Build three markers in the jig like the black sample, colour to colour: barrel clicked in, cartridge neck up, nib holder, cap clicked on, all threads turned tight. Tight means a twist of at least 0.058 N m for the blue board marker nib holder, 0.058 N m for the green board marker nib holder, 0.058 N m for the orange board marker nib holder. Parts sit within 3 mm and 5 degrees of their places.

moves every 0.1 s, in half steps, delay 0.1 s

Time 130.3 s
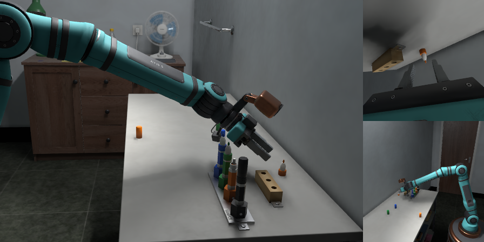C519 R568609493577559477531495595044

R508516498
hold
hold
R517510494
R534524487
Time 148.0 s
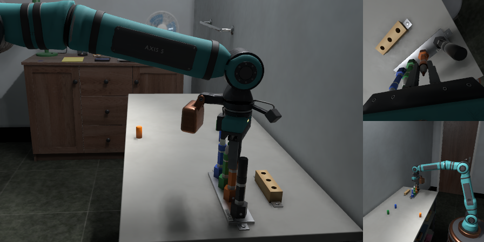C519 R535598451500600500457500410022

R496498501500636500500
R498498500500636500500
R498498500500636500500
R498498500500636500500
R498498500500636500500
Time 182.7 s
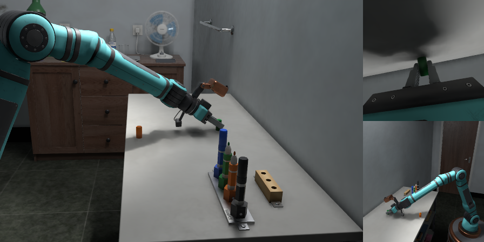C519 R541618582580556520476500597021

R496466443
R494450403
R494444371
R498444352500504500500
R502442345500508500500
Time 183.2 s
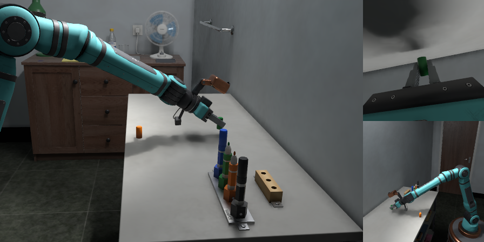C519 R541609562580556520476499597021

R504442344500514500500
R506440344500518498500
R506440342500522498500
R508438341498524499500
R507440339498526500500
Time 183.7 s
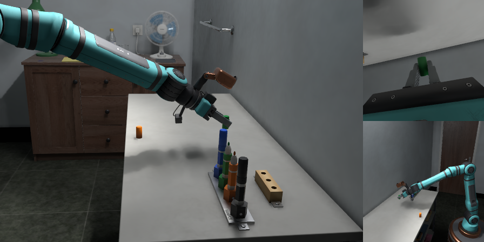C519 R542599532582556512486499599021

R505440340498526500500
R503440340500526500500
R499442341500524500500
R495446340500524500500
R489450340498524500500
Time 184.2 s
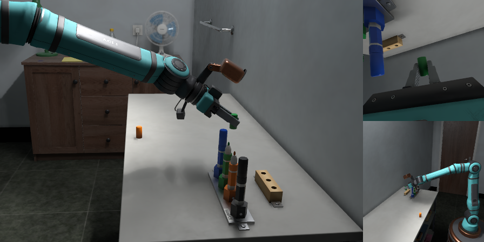C519 R543586498583556497504499600021

R478460347498520500500
R469472361498514500500
R463492392500510500500
R463508425
R472512462
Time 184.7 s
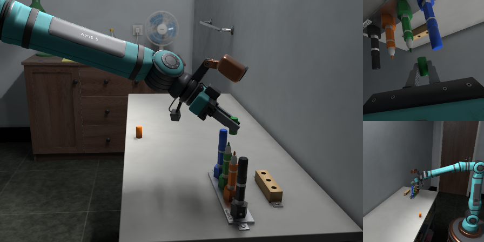C519 R537581467582556487516499599021

R485506483
hold
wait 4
R496498501
R497498503
hold
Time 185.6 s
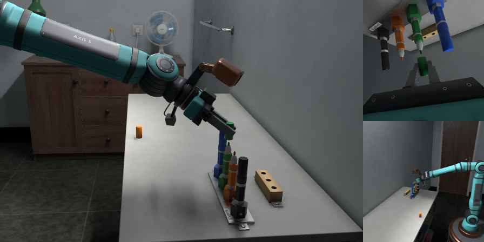C519 R536582465582556487516500599021

hold
hold
R500504498
R500512498499500502500
R500524498
R498532500
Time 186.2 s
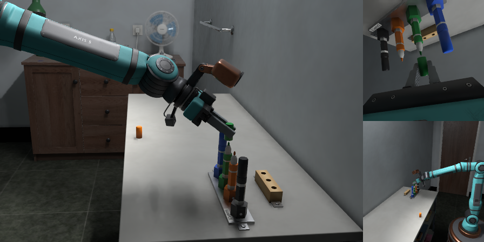C519 R536584465581557487516500599021

R498538500
R498538500
R500532500
R500526500
R502522500500500502500
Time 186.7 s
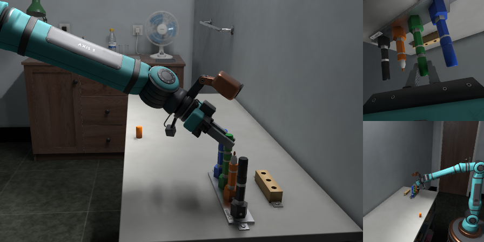C519 R536591465581557486516500599021

R501518498
R503520497501500504500
hold
R500514500
R498504500500500502500
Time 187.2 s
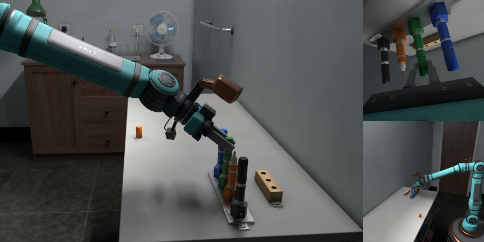C519 R536592465581557487516500599021

R496498499500500500500
R496494499
hold
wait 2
R496494499500500500512
hold
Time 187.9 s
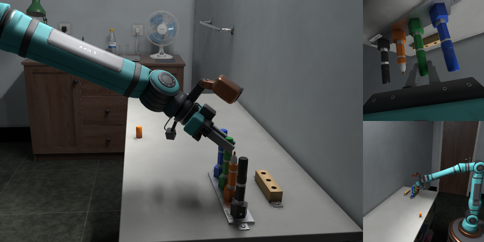C519 R536592465581557487516500599021

hold
hold
R498498500
hold
hold
R467476506
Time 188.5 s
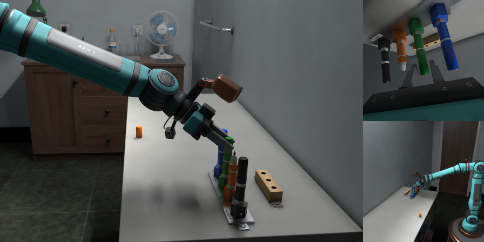C519 R536592465581557487516500599033

R436458518500500498512
R402454545
R388468571500498500500
R386494597500492502500
R387510609500486502500
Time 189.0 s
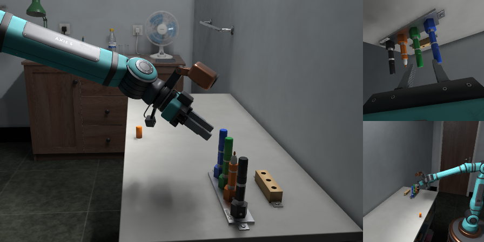C519 R520586474582556487516500599045

R391522614500480502500
R392528618500474502500
R394532621500470502500
R397536623500466502500
R397538625502466500500
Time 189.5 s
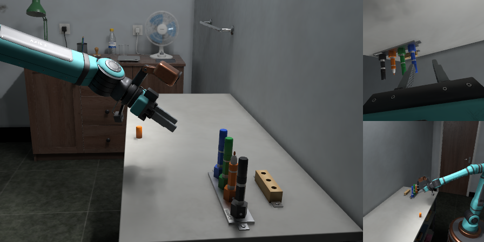C519 R497591498582557500499501600045

R399540624502466500500
R400542626500466502500
R402544626500468502500
R404546627502468501500
R408548626502470500500
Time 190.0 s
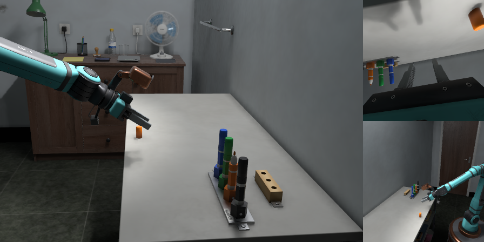C519 R475599525580557519476501597045

R415548622502474500500
R428548615500480500500
R450544597
R473538575500492502500
R490524544
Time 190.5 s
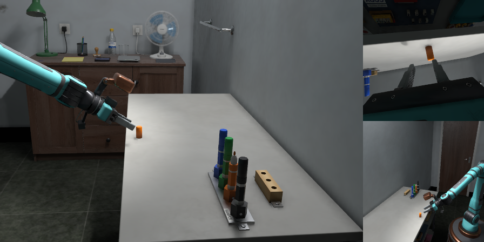C519 R460609549577556531462501593045

R497510519
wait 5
R500498498
hold
hold
R517510504
